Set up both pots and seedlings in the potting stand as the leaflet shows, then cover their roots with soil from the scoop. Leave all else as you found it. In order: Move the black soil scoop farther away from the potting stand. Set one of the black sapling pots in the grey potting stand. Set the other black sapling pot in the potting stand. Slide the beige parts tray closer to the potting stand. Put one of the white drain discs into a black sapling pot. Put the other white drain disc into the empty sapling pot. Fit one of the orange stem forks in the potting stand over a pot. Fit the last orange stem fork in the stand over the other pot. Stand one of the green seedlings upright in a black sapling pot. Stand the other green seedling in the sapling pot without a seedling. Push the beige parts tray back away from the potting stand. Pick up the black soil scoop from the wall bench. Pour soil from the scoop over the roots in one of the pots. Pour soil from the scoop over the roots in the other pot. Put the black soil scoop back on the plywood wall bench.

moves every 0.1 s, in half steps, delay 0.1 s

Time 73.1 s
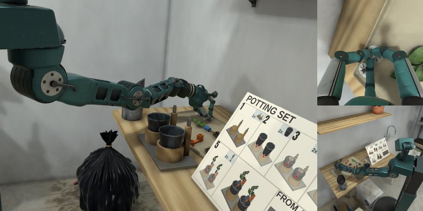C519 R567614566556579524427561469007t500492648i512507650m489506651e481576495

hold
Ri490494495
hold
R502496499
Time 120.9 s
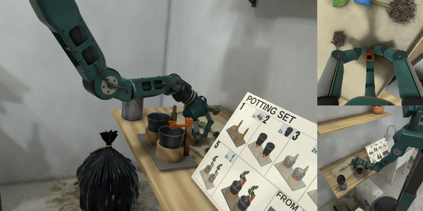C519 R549614507528596509408529473020t500482652i515509653m484509653e464555458

hold
Rt500511495i485491491m515492492
Rt500509496i487493493m512493494
hold
R500496500
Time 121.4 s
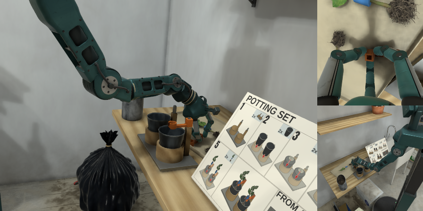C519 R549614507528596509408529473018t500482652i515509652m485509652e464555458

R500478500
R500456500
R497440499500502500500
R493432499500504500500
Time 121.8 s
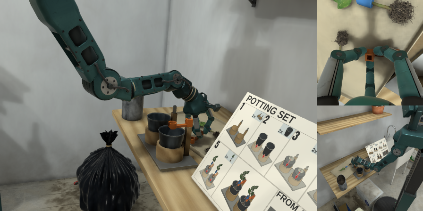C519 R549609507528596509408529473018t500482652i515509652m485509652e464555457

R487420499500506500500i486492492m513492492
R484408498498508501500t500511495i485491491m515491491
R481402497498510501500t500513494i483490490m517490490
R480400498500510500500i482489489
